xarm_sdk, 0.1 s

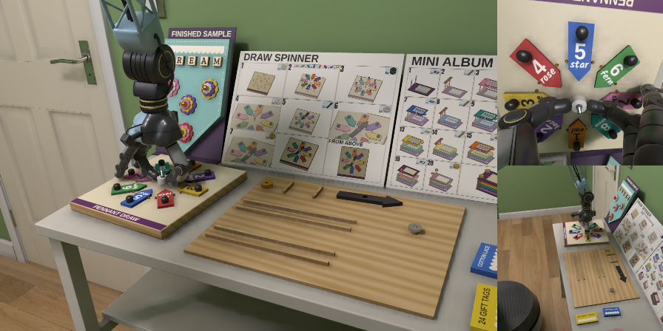R 712 -2 33, 2 8 -100, 22 97 8, 22, tips 0 -25 157, 30 110 168, 0 20 161, -30 111 167. Camera -135 -589 495, 84 36 -40, 36 -93 -8
arm.set_servo_cartesian([712.0, -2.0, 32.8, 175.1, 0.4, 167.3])
arm.set_gripper_position(124)
arm.move_thumb(0.0, -25.4, 157.5)
arm.move_index(30.3, 110.3, 168.2)
arm.move_middle(0.0, 20.1, 160.6)
arm.move_ring(-30.3, 110.8, 167.4)

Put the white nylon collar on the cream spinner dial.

arm.set_servo_cartesian([712.2, -1.9, 38.5, 175.1, 0.4, 167.3])
arm.set_gripper_position(118)
arm.move_thumb(0.0, -25.7, 157.2)
arm.move_index(30.3, 110.2, 168.3)
arm.move_middle(0.0, 20.3, 160.3)
arm.move_ring(-30.3, 110.7, 167.5)
